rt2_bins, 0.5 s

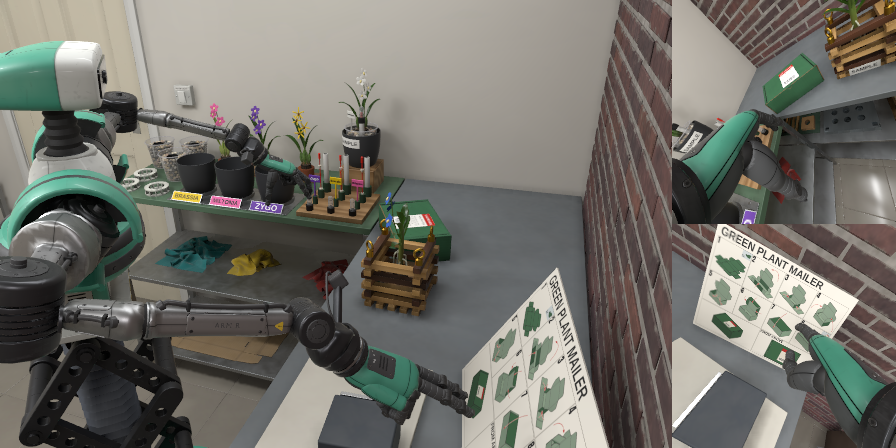R 418 -546 1038, 14 20 -97, 84 -54 1, 57, tips 24 77 99, 27 143 97, 4 153 102, -9 33 67, -20 34 62. L 513 305 1011, 9 -2 -100, -97 22 -9, 96, tips 15 12 123, 24 -106 124, 6 -106 126, -10 -41 66, -21 -39 60. Base. Camera 133 -1092 1650, 31 84 -45, 93 -37 -4

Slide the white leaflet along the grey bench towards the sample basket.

0 128 128 128 128 128 128 104 128 128 128 128 128 128 128 128 128 128 128 128 128 128 128 128 128 128 128 128 128 1 128 128 128 128 128 128 128 128 128 128 128 128 128 128 128 114 103 136
